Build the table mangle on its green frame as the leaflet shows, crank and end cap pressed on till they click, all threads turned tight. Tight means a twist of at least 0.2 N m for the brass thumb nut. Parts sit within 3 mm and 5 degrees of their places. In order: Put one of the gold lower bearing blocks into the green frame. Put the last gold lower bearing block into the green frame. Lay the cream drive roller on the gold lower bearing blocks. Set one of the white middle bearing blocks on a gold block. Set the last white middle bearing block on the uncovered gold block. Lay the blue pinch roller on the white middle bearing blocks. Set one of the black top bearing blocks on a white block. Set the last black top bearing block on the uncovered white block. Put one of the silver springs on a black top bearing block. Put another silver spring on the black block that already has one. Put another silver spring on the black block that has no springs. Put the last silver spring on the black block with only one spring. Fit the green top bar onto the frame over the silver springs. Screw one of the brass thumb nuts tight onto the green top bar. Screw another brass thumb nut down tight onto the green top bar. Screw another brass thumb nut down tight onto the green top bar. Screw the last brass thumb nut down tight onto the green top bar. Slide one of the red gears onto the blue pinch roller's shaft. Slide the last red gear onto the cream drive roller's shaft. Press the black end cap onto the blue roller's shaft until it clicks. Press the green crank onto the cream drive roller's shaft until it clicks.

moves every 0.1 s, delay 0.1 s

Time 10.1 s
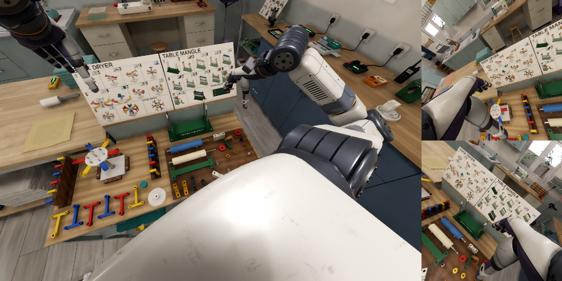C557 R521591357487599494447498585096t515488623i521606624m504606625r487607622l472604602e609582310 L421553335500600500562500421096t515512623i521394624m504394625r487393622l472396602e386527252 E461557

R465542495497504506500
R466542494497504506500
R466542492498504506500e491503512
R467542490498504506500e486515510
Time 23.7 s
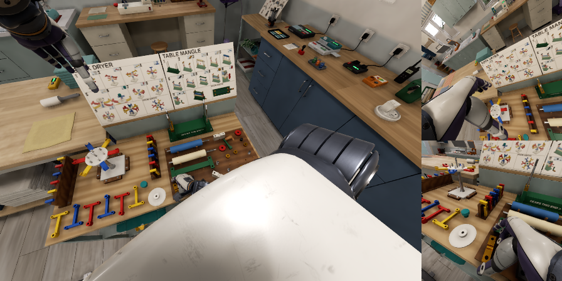C557 R456682295452585478458500591061t515495624i515599625m506544574r490540566l479539560e569629261 L421553335500600500562500421096t515512623i521394624m504394625r487393622l472396602e386527252 E461557

R500510501
R501519501
R501523501
R500520501
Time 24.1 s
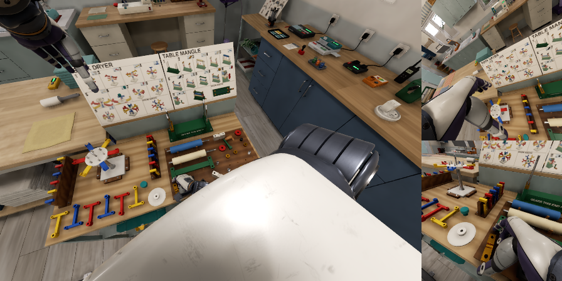C557 R456686296452585478458500591061t515495624i515599625m506544574r490540566l479539560e568629261 L421553336500600500562500421096t515512623i521394624m504394625r487393622l472396602e386527253 E461557

R500512501
hold
hold
R500500500
Rt500505500i500495500
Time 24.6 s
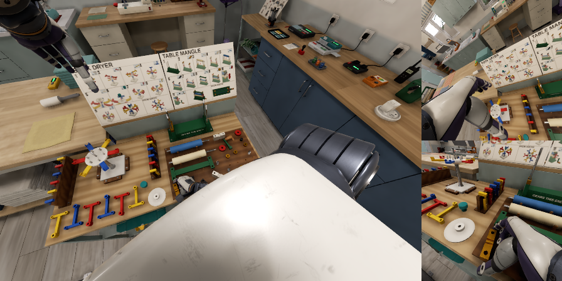C557 R456691296452585478458500591061t515495624i515598625m506544574r490540566l479539560e566630261 L421553336500600500562500421096t515512623i521394624m504394625r487393622l472396602e386527253 E461557

hold
Ri500495500
Rt500504500i500501500
Rt500505500
hold
Rt500504500
